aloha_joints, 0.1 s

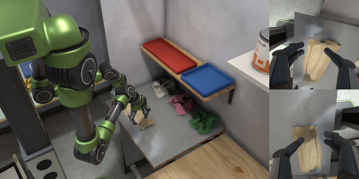R joints -38 -9 107 -25 -67 -139, 405 -22 967, 0 0 -100, -100 0 0, 54, tips 0 -36 146, 12 35 147, -12 35 147. L joints -6 -19 115 -9 -57 -166, 409 203 967, 0 0 -100, 99 10 0, 54, tips 0 37 146, 12 -35 147, -12 -35 147. Torso joints 816. Base. Camera -50 -884 1997, 35 68 -64, 86 -50 -7
[-0.100, -0.326, 2.007, -0.156, -1.001, -2.902, 0.43, 0.000, 0.037, 0.146, 0.012, -0.035, 0.147, -0.012, -0.035, 0.147, -0.664, -0.158, 1.866, -0.444, -1.165, -2.420, 0.43, 0.000, -0.036, 0.146, 0.012, 0.035, 0.147, -0.012, 0.035, 0.147, 0.816, 0.000, 0.000, 0.000]

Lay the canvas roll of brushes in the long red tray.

[-0.100, -0.293, 1.983, -0.160, -1.009, -2.915, 0.65, 0.000, 0.051, 0.145, 0.012, -0.049, 0.147, -0.012, -0.049, 0.147, -0.642, -0.142, 1.853, -0.432, -1.158, -2.442, 0.65, 0.000, -0.051, 0.146, 0.012, 0.049, 0.147, -0.012, 0.049, 0.146, 0.816, 0.000, 0.000, 0.000]
